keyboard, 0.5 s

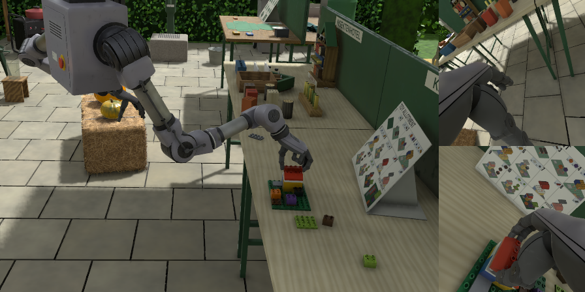R 288 737 1510, 0 100 1, 100 0 2, 57, tips 15 11 124, 24 84 125, 5 83 125, -12 43 56, -28 40 51. L -375 793 2081, 0 100 0, -84 0 -54, 96, tips 15 12 123, 26 -105 124, 5 -106 125, -16 -106 122, -40 -102 103. Base. Camera 819, 2 40 91, 100 -4 0

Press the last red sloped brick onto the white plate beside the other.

R> f11 s1 x15
